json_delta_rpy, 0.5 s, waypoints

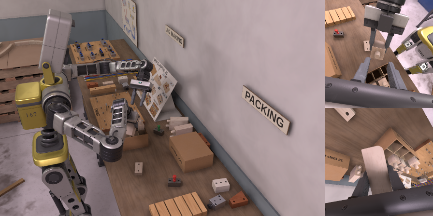R 390 -98 210, 32 41 -85, -78 63 1, 40. L 437 -31 290, -41 -53 -74, -79 61 0, 40. Base. Camera 110 -1416 1136, 27 81 -53, 95 -32 0

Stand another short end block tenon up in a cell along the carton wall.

{"right": {"position": {"x": 0.8, "y": 8.1, "z": 2.6}, "rotation": {"roll": 0.6, "pitch": -1.4, "yaw": 0.9}, "grip": 0.00}, "left": {"position": {"x": -0.7, "y": -0.6, "z": 0.1}, "rotation": {"roll": 0.0, "pitch": -0.1, "yaw": 0.0}}}
